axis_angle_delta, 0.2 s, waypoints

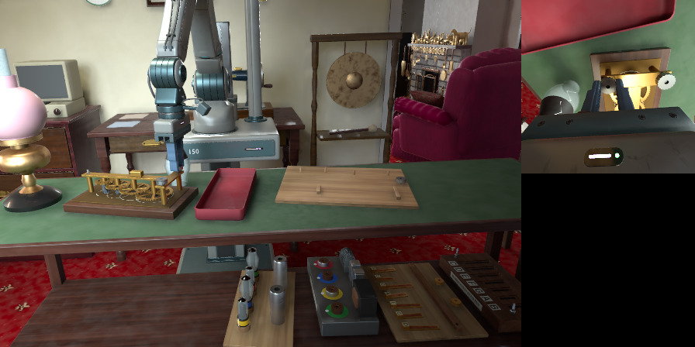R 478 -71 96, -1 -1 -100, 97 -26 -1, 23. Base. Camera 1424 98 398, -94 4 -33, 5 100 -3

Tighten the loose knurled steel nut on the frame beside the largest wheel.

position: 0.1 0.0 0.0; rotation: 0.00 -0.02 -1.00 28.0; gripper: 0.0
base: 0.0 0.0 0.0
